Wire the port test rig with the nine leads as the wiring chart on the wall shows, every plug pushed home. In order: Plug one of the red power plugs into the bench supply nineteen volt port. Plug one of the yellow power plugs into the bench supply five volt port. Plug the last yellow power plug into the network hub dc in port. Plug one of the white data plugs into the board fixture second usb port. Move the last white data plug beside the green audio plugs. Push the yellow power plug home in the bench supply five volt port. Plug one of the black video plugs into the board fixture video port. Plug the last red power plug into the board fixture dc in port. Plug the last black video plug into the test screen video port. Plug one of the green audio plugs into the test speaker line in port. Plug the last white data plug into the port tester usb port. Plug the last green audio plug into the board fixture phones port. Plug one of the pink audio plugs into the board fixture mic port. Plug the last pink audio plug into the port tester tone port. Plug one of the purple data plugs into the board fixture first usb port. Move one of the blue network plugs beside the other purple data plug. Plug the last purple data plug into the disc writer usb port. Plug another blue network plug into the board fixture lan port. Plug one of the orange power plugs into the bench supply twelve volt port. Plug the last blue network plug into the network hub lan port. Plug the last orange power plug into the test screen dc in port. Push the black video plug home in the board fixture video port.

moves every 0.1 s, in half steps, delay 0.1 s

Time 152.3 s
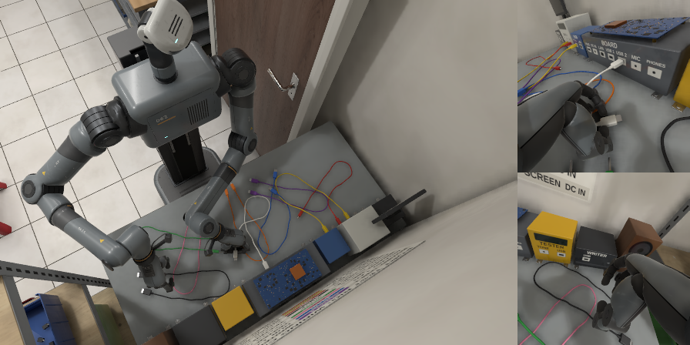C568 R447799273523597512514509401016t517524607i526568609m506544575r487540567e352759331 L502835297505593464402497480010t517472608i525436610m506455565r486457557e506787392

Lt500501500i500499499m500501507r500501505
L499498502t500499500m500500506r500501505
L499486504t500499500r500501504e515498499
L500470506r500501503e527494497
L503458508m500500501r500501502e523496500
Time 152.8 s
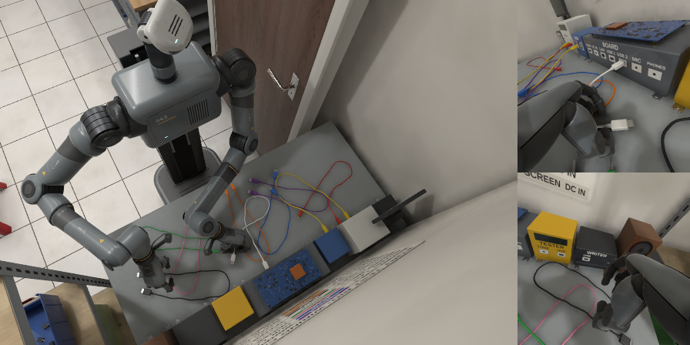C568 R447799273523597512514509401016t517524607i526568609m506544575r487540567e352759331 L502833297505593464402497480013t517475608i526433609m506456574r487459565e507787392

L506452511500502500500e519500507
L521450519502504501500
L539456526503506503500
L559466529503506503500
L577472534504508501500
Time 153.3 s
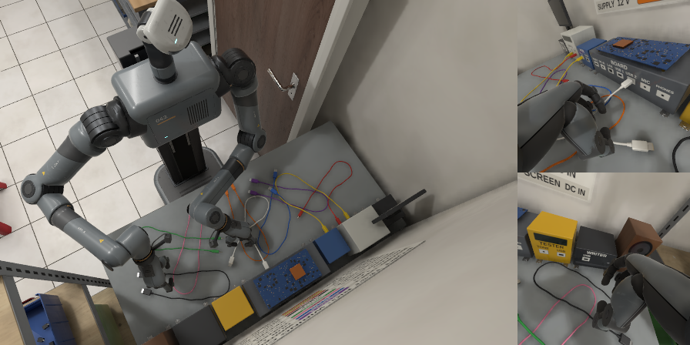C568 R447799273523597512514509401016t517524607i526568609m506544575r487540567e352759331 L508820302502593464401496484013t517474608i526433609m506456574r487460567e515788396

L587478536503510503500
L594478539503510503500
L596478541504510501500
L597480542506508502500
L598482540503500503500
